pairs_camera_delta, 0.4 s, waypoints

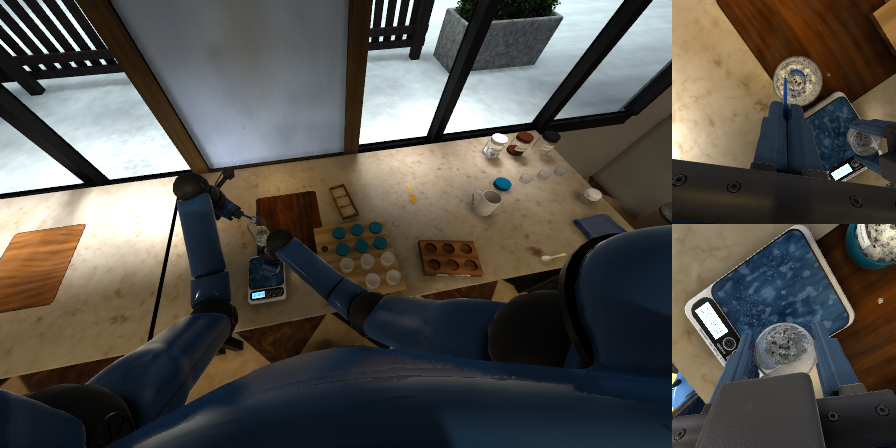R -235 149 883, -33 44 83, 22 -82 52, 51. L -329 -36 814, 11 23 97, 82 53 -22, 6. Base. Head -10 57. Camera 922, 0 -54 -84

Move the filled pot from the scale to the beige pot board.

R: position x=+100 y=+15 z=-12 rotation rx=-0.3 ry=+4.1 rz=+6.5 grip=-3 | L: position x=+1 y=+0 z=-1 rotation rx=+0.0 ry=-0.1 rz=+0.0 grip=-6 | base forward=+0 left=+0 turn_left=+0.0 | head pan=+0.0 tilt=-0.1
